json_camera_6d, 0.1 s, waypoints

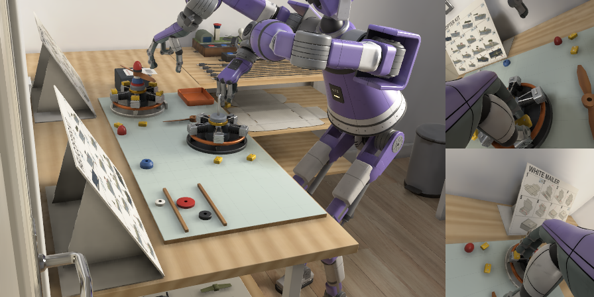R -170 -247 1586, -6 90 42, -93 -21 31, 66, tips 15 6 125, 23 88 126, 6 87 125, -10 40 66. L 10 -144 1636, -7 90 44, 65 -29 71, 4, tips 15 -33 124, 15 -61 126, 6 -44 68, -10 -41 59. Base. Camera 675, 6 -90 -43
{"right": {"position": [-0.170, -0.247, 1.586], "rotation": [-0.371, 0.376, -0.849, -0.927, -0.206, 0.314], "gripper": 0.066, "thumb": [0.015, 0.006, 0.125], "index": [0.023, 0.088, 0.126], "middle": [0.006, 0.087, 0.125], "ring": [-0.010, 0.040, 0.066]}, "left": {"position": [0.010, -0.144, 1.636], "rotation": [-0.760, -0.334, 0.558, 0.646, -0.289, 0.706], "gripper": 0.004, "thumb": [0.015, -0.033, 0.124], "index": [0.015, -0.061, 0.126], "middle": [0.006, -0.044, 0.068], "ring": [-0.010, -0.041, 0.059]}, "base": [0.000, 0.000, 0.000]}

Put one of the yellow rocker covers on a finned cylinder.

{"right": {"position": [-0.171, -0.248, 1.585], "rotation": [-0.372, 0.367, -0.853, -0.926, -0.206, 0.315], "gripper": 0.067, "thumb": [0.015, 0.005, 0.125], "index": [0.024, 0.088, 0.126], "middle": [0.006, 0.087, 0.125], "ring": [-0.010, 0.040, 0.066]}, "left": {"position": [0.029, -0.124, 1.625], "rotation": [-0.839, -0.285, 0.463, 0.540, -0.336, 0.772], "gripper": 0.000, "thumb": [0.016, -0.048, 0.119], "index": [0.018, -0.046, 0.120], "middle": [0.007, -0.044, 0.064], "ring": [-0.010, -0.042, 0.057]}, "base": [0.000, 0.000, 0.000]}
